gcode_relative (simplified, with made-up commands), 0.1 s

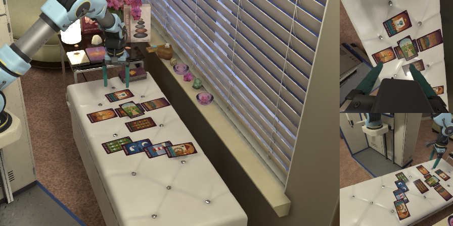R 730 -72 146, 0 0 -100, 69 -73 0, 76. Camera -336 -1410 1209, 59 57 -58, 71 -70 3

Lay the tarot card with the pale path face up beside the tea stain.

G91 G1 X13.4 Y-3.6 Z-13.5 A-0.1 B0.0 C4.0 S76.0
